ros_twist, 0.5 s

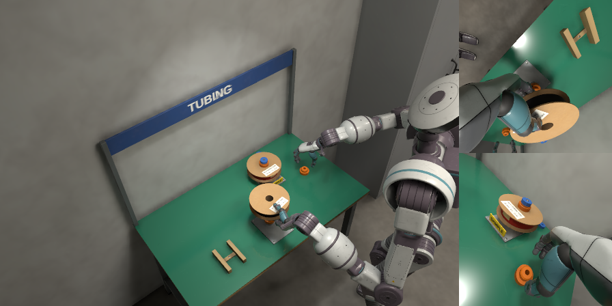R 596 -221 88, 0 0 -100, 100 -2 0, 66, tips 22 15 153, 33 101 154, 9 101 154. L 565 240 200, 83 -55 -8, 7 -4 100, 42, tips 20 -38 152, 34 -100 154, 10 -101 155. Base. Camera 90 1299 1746, 40 -59 -70, -86 -50 -7

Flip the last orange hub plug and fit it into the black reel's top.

right_twist: {linear: {x: 0.001, y: -0.001, z: -0.075}, angular: {x: 0.00, y: 0.01, z: 0.00}}
right_gripper: {position: 0.066}
right_thumb: {thumb_x: 0.000, thumb_y: 0.000, thumb_z: 0.000}
right_index: {index_x: 0.000, index_y: 0.000, index_z: 0.000}
right_middle: {middle_x: 0.000, middle_y: 0.000, middle_z: 0.000}
left_twist: {linear: {x: 0.004, y: -0.003, z: -0.143}, angular: {x: 0.01, y: 0.08, z: 0.00}}
left_gripper: {position: 0.027}
left_thumb: {thumb_x: 0.003, thumb_y: 0.001, thumb_z: 0.000}
left_index: {index_x: 0.000, index_y: 0.000, index_z: 0.000}
left_middle: {middle_x: -0.001, middle_y: 0.000, middle_z: -0.003}
cmd_vel: {linear: {x: 0.000, y: 0.000}, angular: {z: 0.000}}
